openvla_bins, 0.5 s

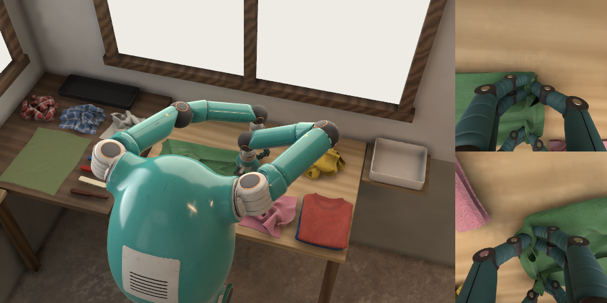R 79 109 2075, 3 62 79, -91 -31 29, 1, tips 0 -8 141, 12 10 143, -12 10 143. L 115 24 2149, 1 68 73, 96 21 -21, 0, tips 0 7 141, 12 -9 144, -12 -9 143. Base. Camera 2407, -2 -66 -75

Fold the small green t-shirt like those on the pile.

125 127 129 128 128 128 0 128 130 127 128 127 127 128 126 128 125 127 129 128 128 128 0 128 126 127 128 129 127 128 129 128 128 128 128
